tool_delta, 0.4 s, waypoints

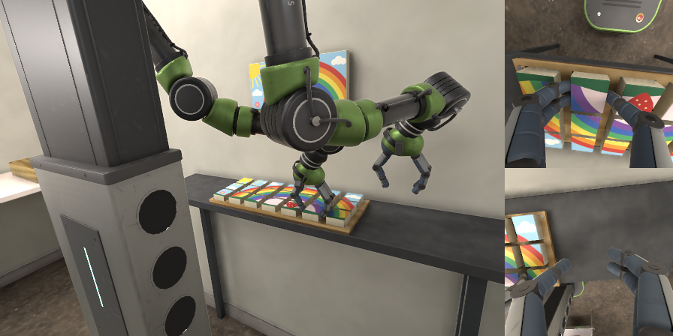R 354 287 676, 10 98 14, 82 0 -58, 53, tips 0 -36 145, 12 35 146, -12 35 147. L 142 371 745, 10 99 5, -82 5 58, 45, tips 0 31 145, 12 -31 147, -12 -31 146. Base. Camera 408, -3 29 96, 100 10 0

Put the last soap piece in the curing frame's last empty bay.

R500500500500499500499t500500500i500500500m500500499 L499499503495505500485t500489498i500511498m500511498 B500500500
